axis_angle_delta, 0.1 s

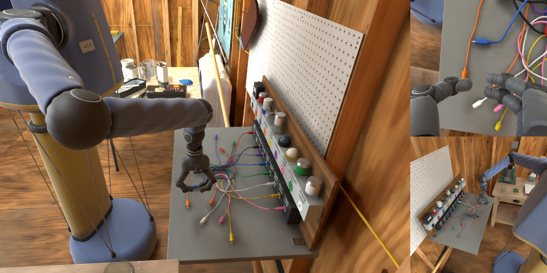R 646 -214 66, 3 -3 -100, 88 48 1, 22, tips 0 -23 158, 15 21 160, -15 21 160. Base. Camera 874 -969 837, -21 81 -54, 97 26 1

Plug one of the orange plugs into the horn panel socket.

position: -2.1 -2.4 -1.0; rotation: -0.02 0.06 -1.00 7.7; gripper: 2.2; thumb: 0.0 0.0 0.0; index: 0.0 -0.1 0.0; middle: 0.0 -0.1 0.0
base: 0.0 0.0 0.0
